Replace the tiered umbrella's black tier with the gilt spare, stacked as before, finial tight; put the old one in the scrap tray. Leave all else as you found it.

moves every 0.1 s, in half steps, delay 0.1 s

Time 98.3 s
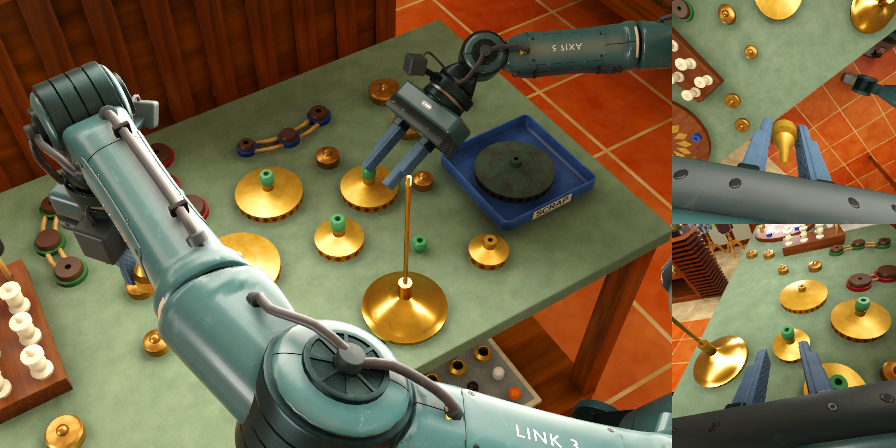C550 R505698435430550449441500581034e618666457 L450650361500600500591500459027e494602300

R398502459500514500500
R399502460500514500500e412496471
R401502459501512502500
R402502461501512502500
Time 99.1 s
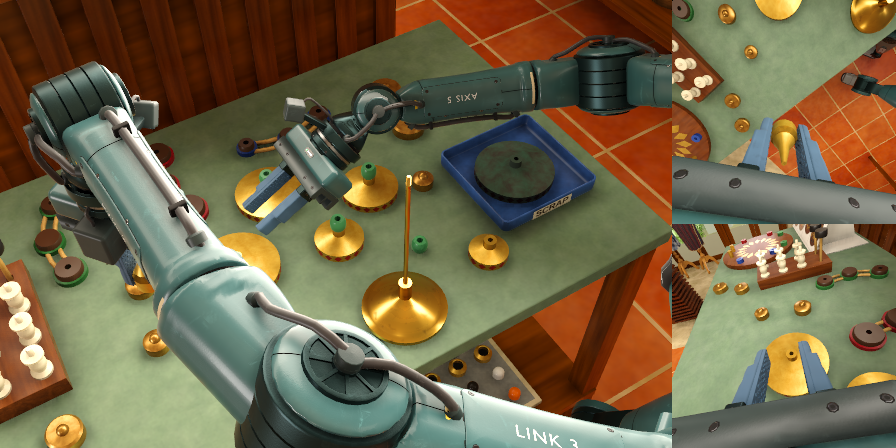C550 R466698420423550460454500589034e582666442 L450651361500600500591500459027e494602300

hold
hold
hold
hold
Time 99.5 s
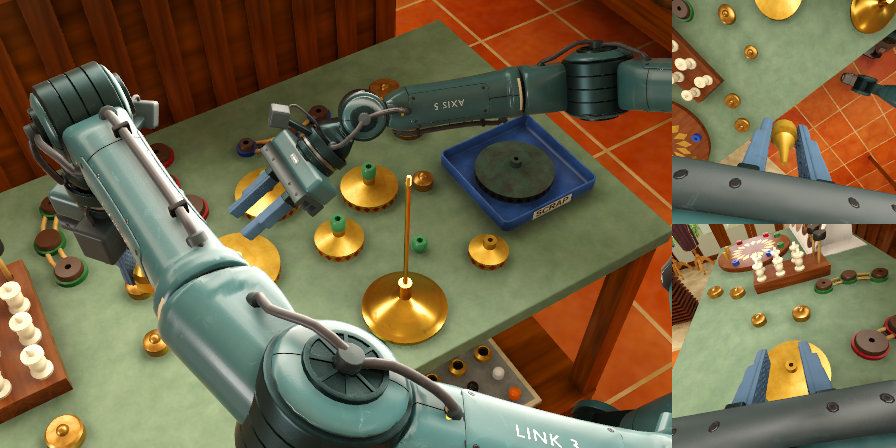C550 R461698418422550462456500590034e579665440 L450650361500600500591500459027e494602300

hold
R501502502
hold
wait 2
R489522495
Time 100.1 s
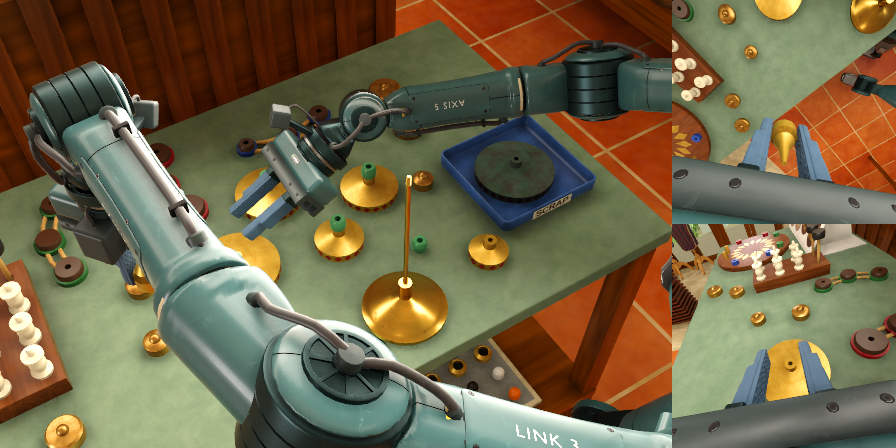C550 R461699418422550462456500590034e579665440 L450650361500600500591500459027e494602300

R482544491
R478556486
R479552490
R485548493
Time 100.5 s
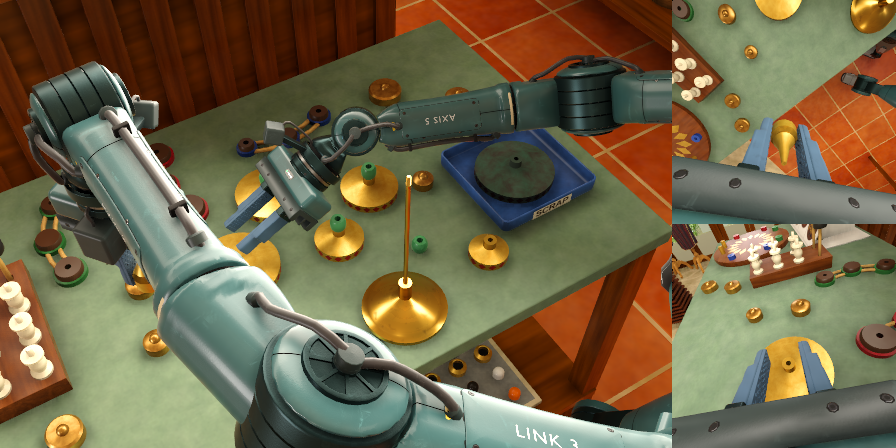C550 R458706417422550462456500590034e575668435 L450651361500600500591500459027e494602300

R491540494
R496524498
R499508498
hold
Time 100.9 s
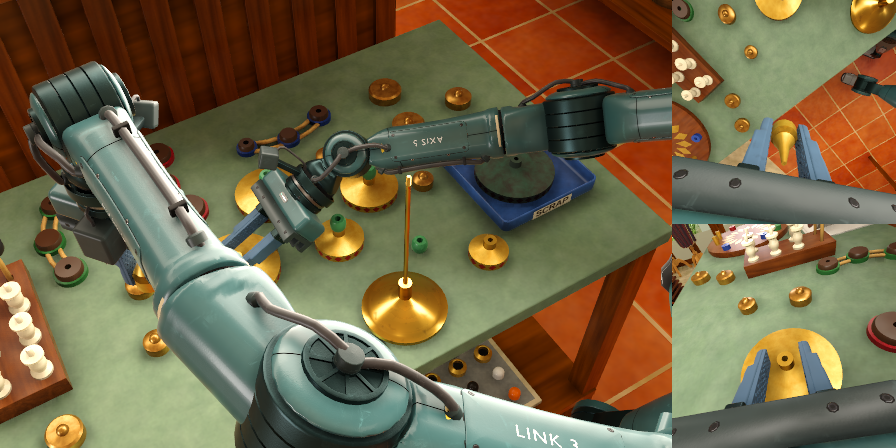C550 R456714416422550462456500590034e572670428 L450651361500600500591500459027e494602300

hold
hold
hold
R498498501
R498496501
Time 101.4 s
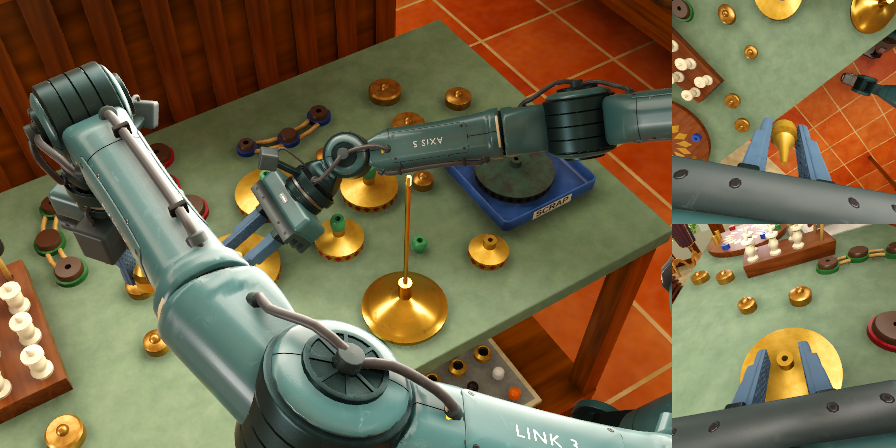C550 R456714416422550462456500590034e572670428 L450650361500600500591500459027e494602300

hold
hold
hold
R500500500500500500466
hold
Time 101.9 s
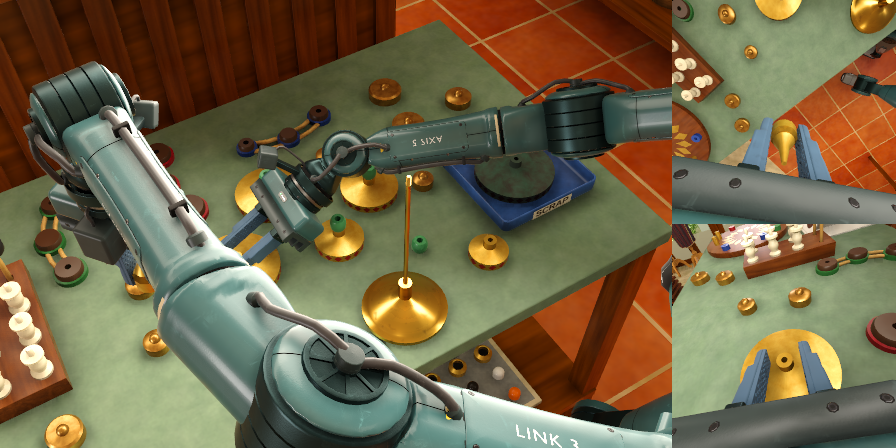C550 R456714416422550462456500590034e571670428 L450650361500600500591500459027e494602300

hold
hold
hold
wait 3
R500478500
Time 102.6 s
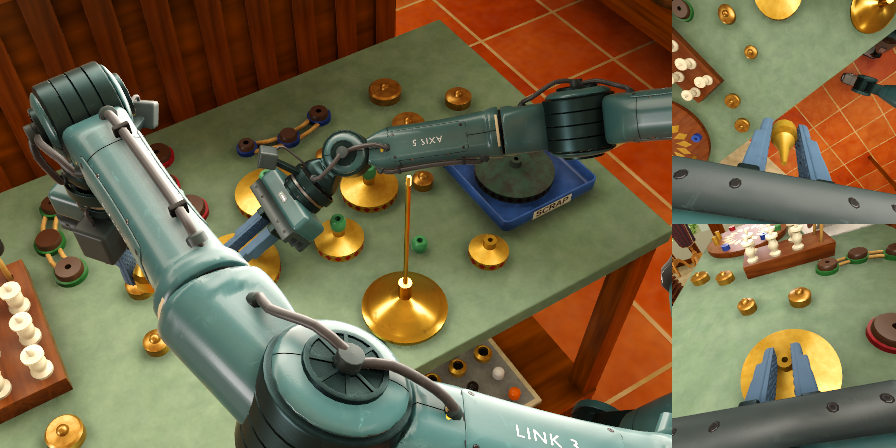C550 R456714416422550462456500590017e571670428 L450650361500600500591500459027e494602300

R500450500
R508418497498498501500
R520402494498492501500
R535398488500486500500
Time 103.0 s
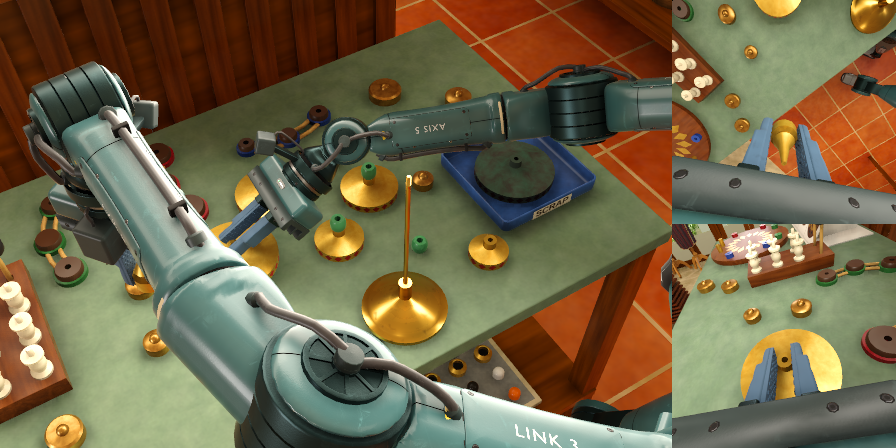C550 R456705415422550462456500590017e573667433 L450651361500600500591500459027e494602300

R549400483500480500500
R557402480500478500500
R558404479500476500500
R558404479500476500500
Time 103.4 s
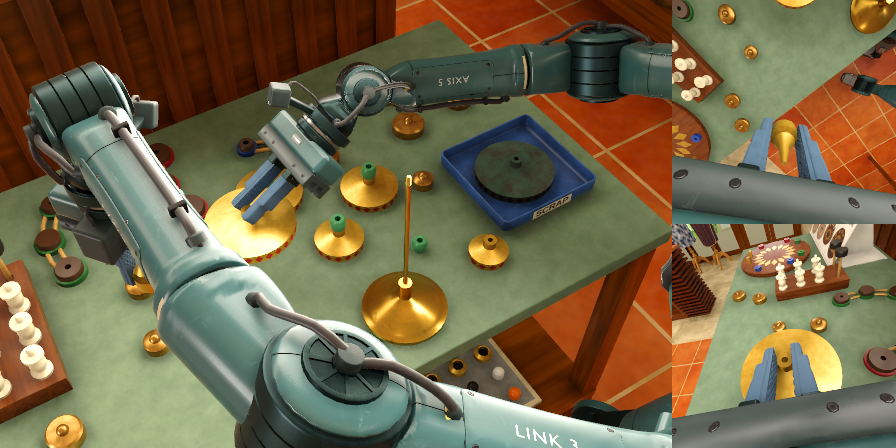C550 R465684412427550453446500584017e580659445 L450651361500600500591500459027e494602300

R558402479498476501500
R558402479498476501500
R558404479500476500500
R561404479500476500500
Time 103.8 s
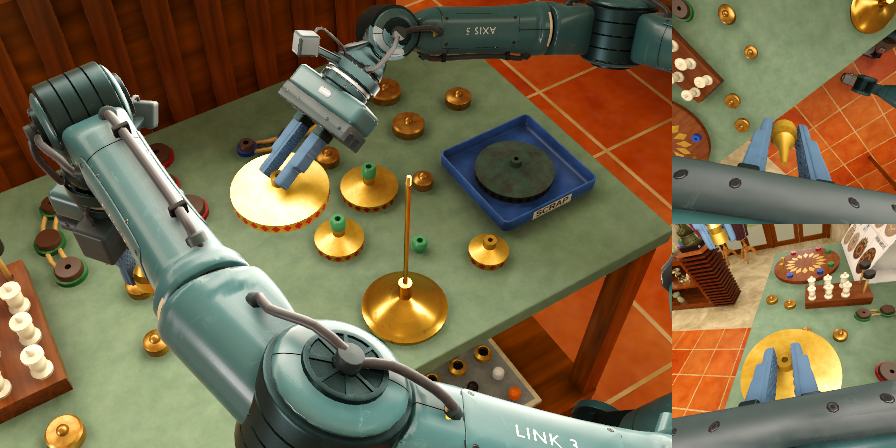C550 R478665407436550442433500574017e585652452 L450651361500600500591500459027e494602300

R566408479500476500500
R575422475498474501500
R587440471498474501500
R598466469500474500500
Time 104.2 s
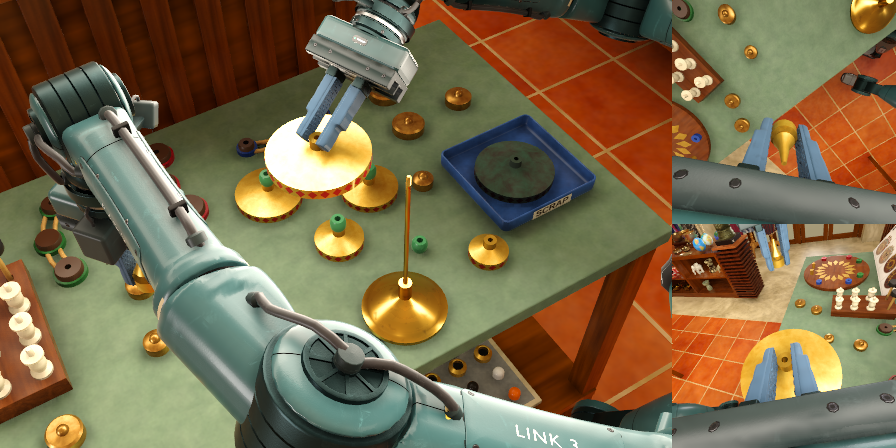C550 R491647402447550432421500561017e589646456 L450651361500600500591500459027e494602300

R600486469500474500500
R584504473497478499500
R558508482497486499500
R529506489
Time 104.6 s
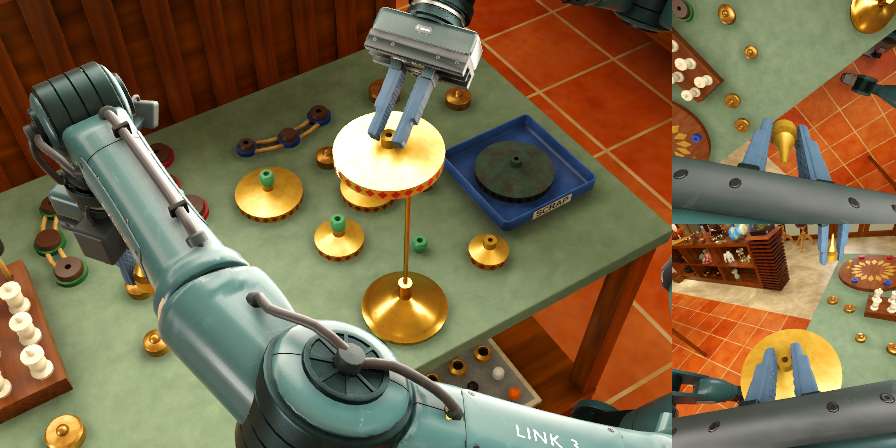C550 R511643396459550424412500548017e598646460 L450650361500600500591500459027e494602300

R509500496500496500500
hold
hold
R500516500
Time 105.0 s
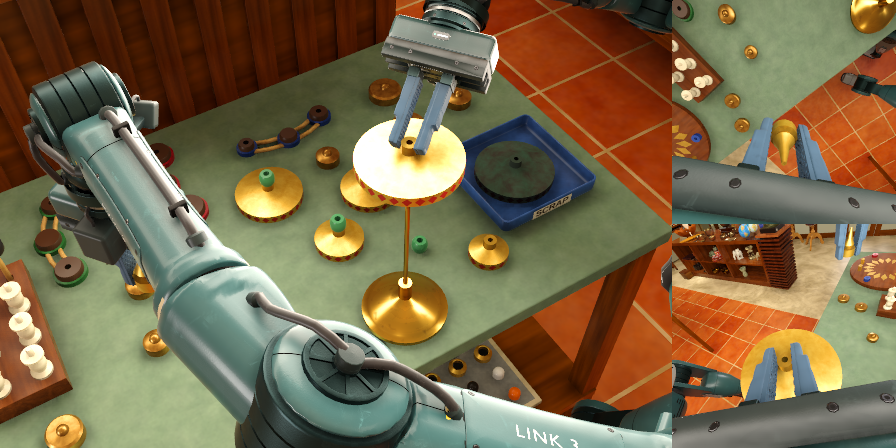C550 R514644395462550422410500544017e600647460 L450651361500600500591500459027e494602300

R500532500
R500536500
R501528502
R502522499
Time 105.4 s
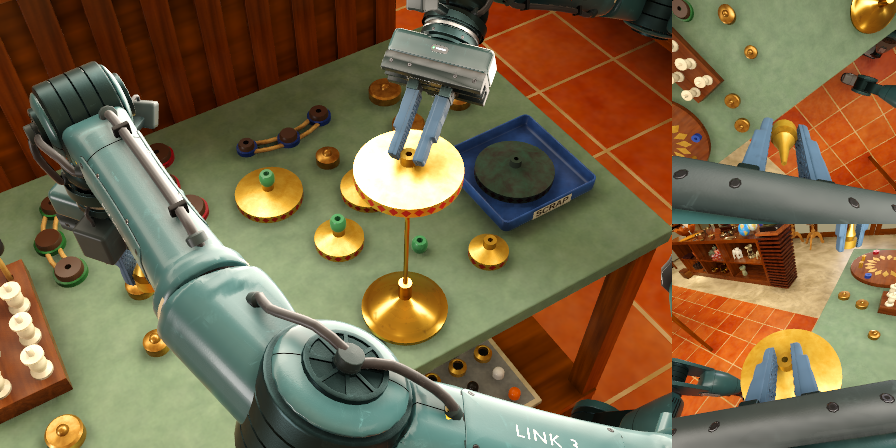C550 R514649395462550422410500544017e601650460 L450651361500600500591500459027e494602300

R502518499
R500510500
hold
hold
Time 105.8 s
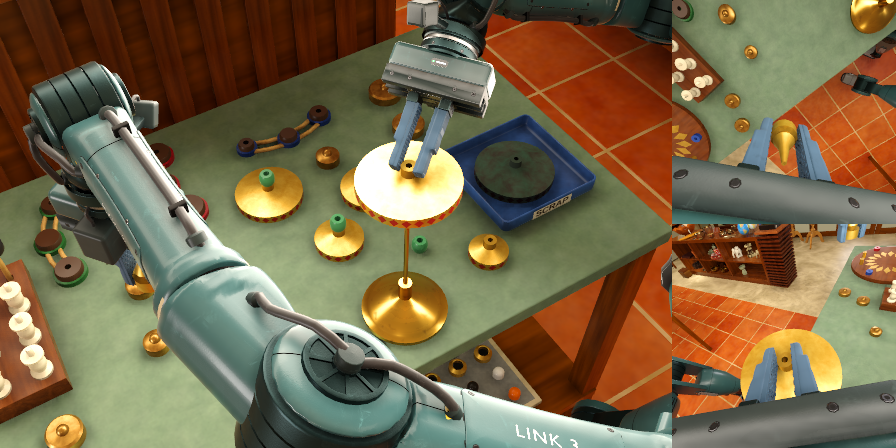C550 R514653395462550422410500544017e602651460 L450650361500600500591500459027e494602300

hold
hold
R500520500
R500544500
R500568500
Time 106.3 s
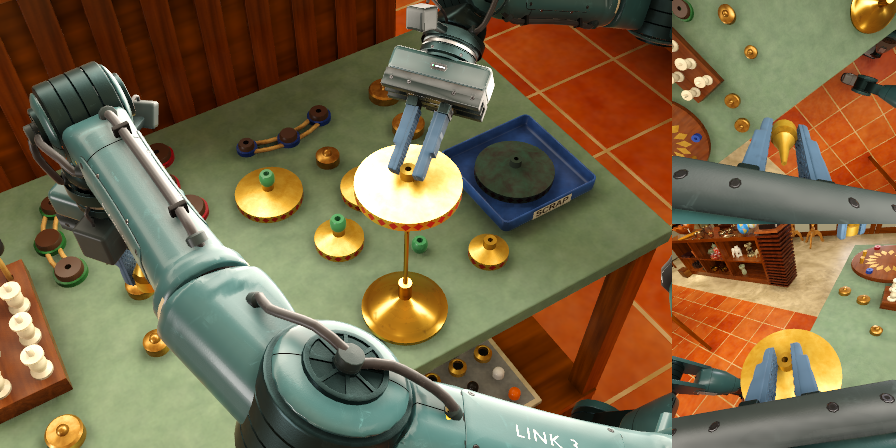C550 R514655395462550422410500544017e602652460 L450650361500600500591500459027e494602300

R500578500
R500586500
R500588500
R500588500
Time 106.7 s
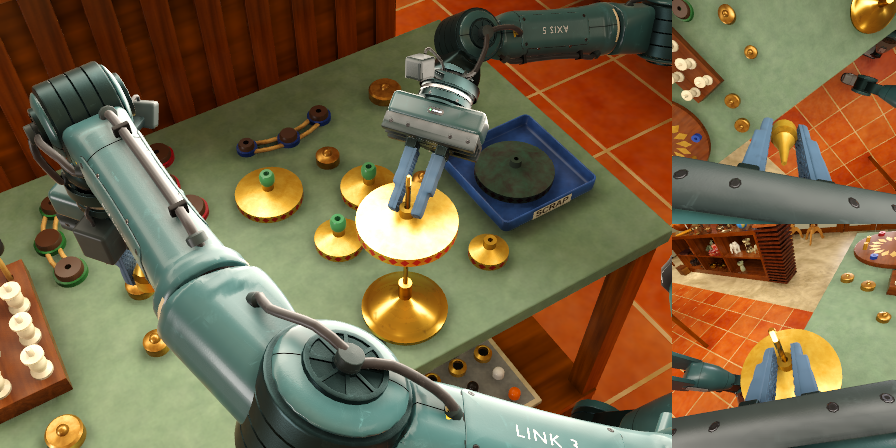C550 R514672395462550422410500544017e606659458 L450650361500600500591500459027e494602300

R500586500
R501586502
R500584500
R500568500
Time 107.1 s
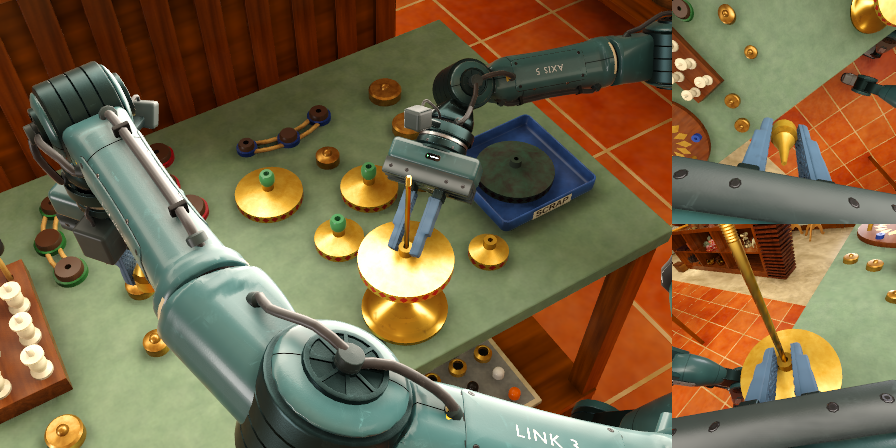C550 R514690395462550422410500544017e608666455 L450650361500600500591500459027e494602300

R500552500
R501534502
R502524499
hold
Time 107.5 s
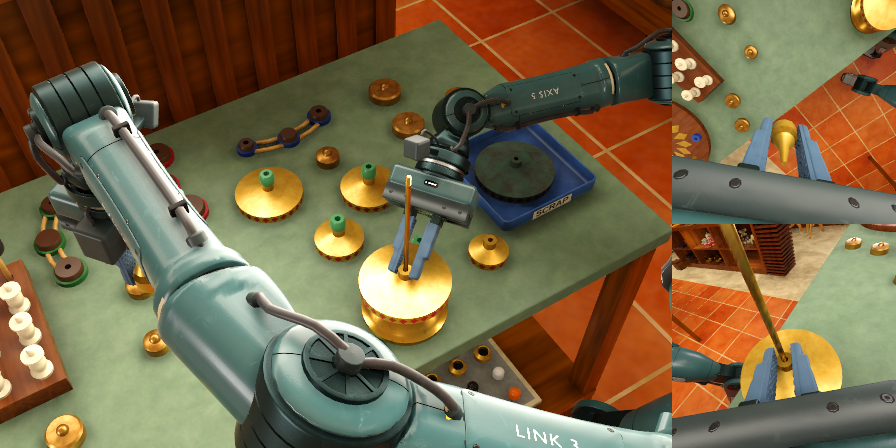C550 R514701395461550422410500545017e609671452 L450650361500600500591500459027e494602300

R500502500
hold
hold
R500500500500500500517
hold
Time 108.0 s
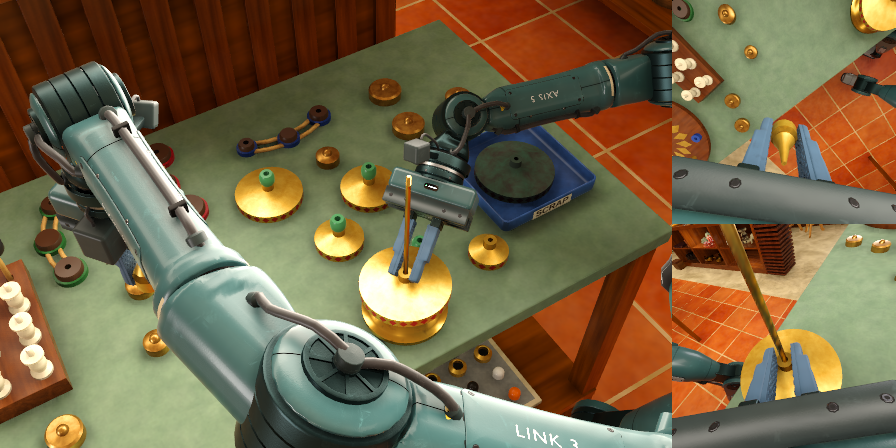C550 R514701395462550422410500544017e609672452 L450651361500600500591500459027e494602300

hold
hold
hold
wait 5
R510492518
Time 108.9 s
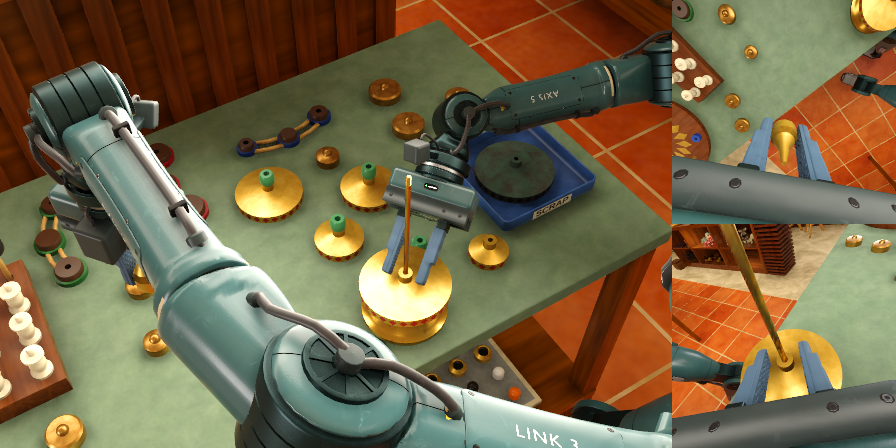C550 R514701395462550422410500545034e609672452 L450650361500600500591500459027e494602300

R519486541500500500504
R526492569
R527506588
R527518598e530484516
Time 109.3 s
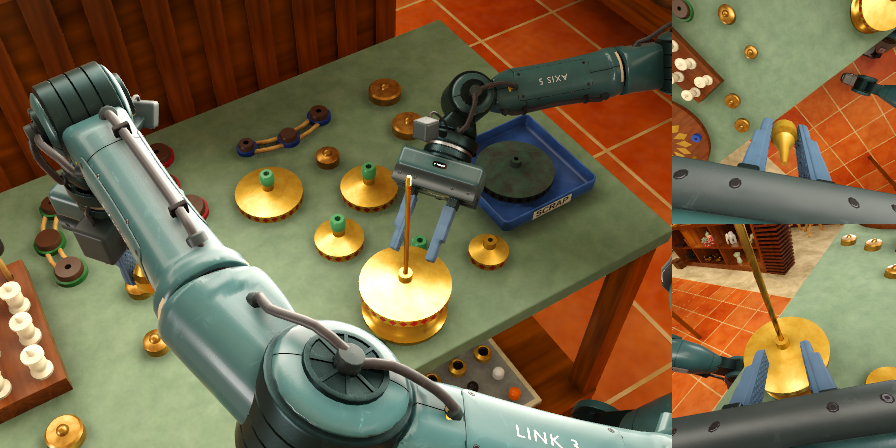C550 R517700402461550422410500545038e613670454 L450650361500600500591500459027e494602300

R526522597
R520518578
R516514555
R507508527
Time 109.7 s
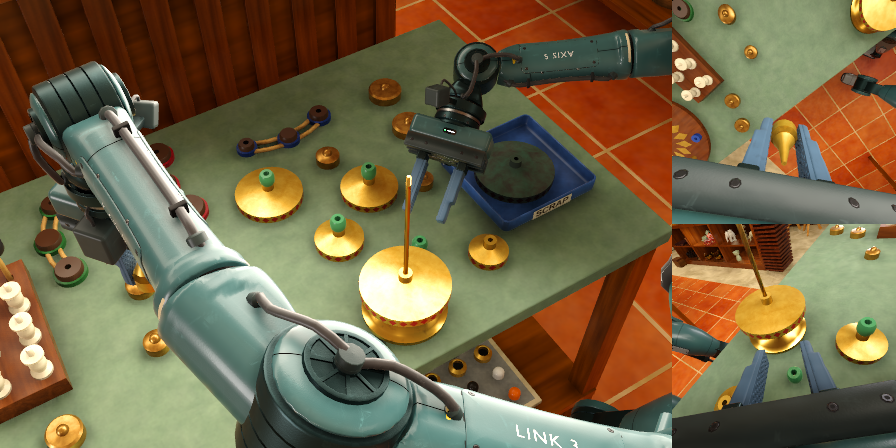C550 R523703422461550422411500545038e619667456 L450650361500600500591500459027e494602300

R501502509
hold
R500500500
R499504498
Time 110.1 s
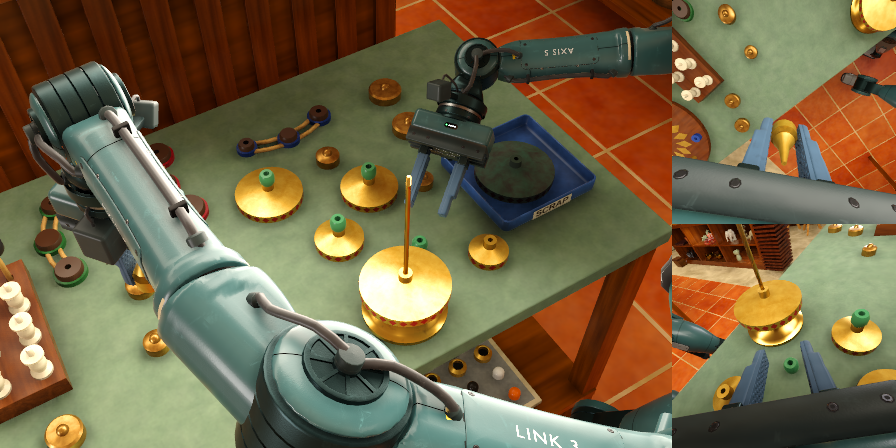C550 R524704425461550422411500545038e619667456 L450650361500600500591500459027e494602300

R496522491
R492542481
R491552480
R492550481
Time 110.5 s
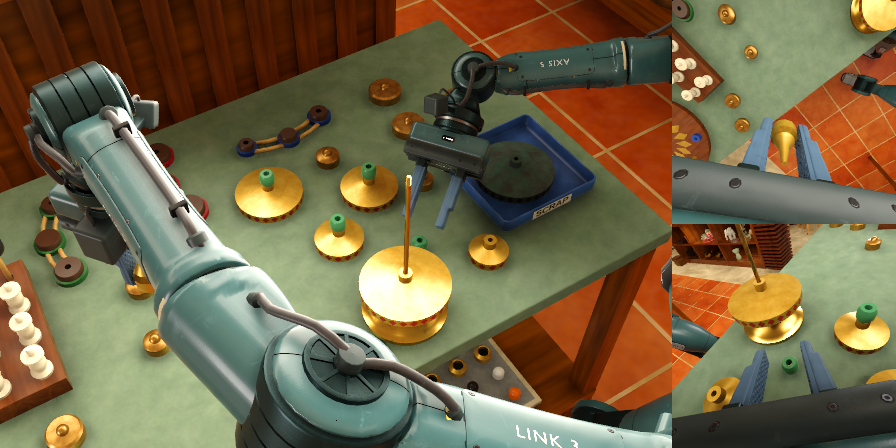C550 R523710423461550422410500544038e618669455 L450650361500600500591500459027e494602300

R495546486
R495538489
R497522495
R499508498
